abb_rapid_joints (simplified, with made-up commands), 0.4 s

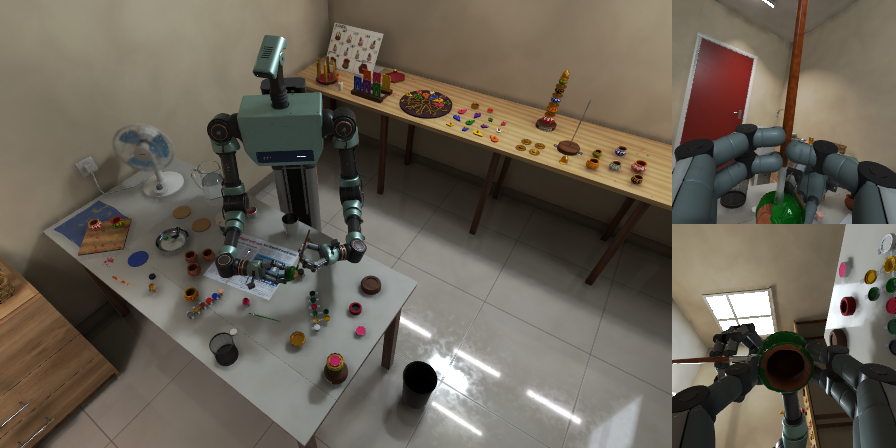R joints 16 -2 76 87 -80 94, 543 4 186, 17 99 -2, -4 -1 -100, 37, tips 0 -27 146, 12 27 147, -12 27 146. L joints 7 4 87 115 -68 3, 542 62 272, 36 -87 35, -93 -34 12, 0, tips 0 10 129, 12 -7 131, -12 -8 130. Torso joints 725. Base. Camera 1446 210 1377, -69 -1 -72, 2 100 -3
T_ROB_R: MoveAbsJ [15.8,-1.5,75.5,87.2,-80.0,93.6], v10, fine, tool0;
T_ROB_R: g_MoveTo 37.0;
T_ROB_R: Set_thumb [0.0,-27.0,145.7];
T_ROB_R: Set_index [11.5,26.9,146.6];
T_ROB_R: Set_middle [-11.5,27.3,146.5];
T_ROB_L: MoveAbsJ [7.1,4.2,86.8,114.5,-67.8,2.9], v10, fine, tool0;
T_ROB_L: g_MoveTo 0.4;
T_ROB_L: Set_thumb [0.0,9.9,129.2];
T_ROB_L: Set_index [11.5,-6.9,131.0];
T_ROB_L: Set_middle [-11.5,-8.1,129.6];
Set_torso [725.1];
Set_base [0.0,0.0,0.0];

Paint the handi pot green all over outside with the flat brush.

T_ROB_R: MoveAbsJ [15.8,-1.5,75.3,87.5,-80.2,45.0], v10, fine, tool0;
T_ROB_R: g_MoveTo 21.9;
T_ROB_R: Set_thumb [0.0,-13.3,141.6];
T_ROB_R: Set_index [11.5,15.9,144.0];
T_ROB_R: Set_middle [-11.5,14.7,143.2];
T_ROB_L: MoveAbsJ [7.3,4.2,87.6,112.9,-66.8,5.9], v20, fine, tool0;
T_ROB_L: g_MoveTo 0.0;
T_ROB_L: Set_thumb [0.0,-6.3,117.8];
T_ROB_L: Set_index [11.5,8.3,121.4];
T_ROB_L: Set_middle [-11.5,4.3,121.9];
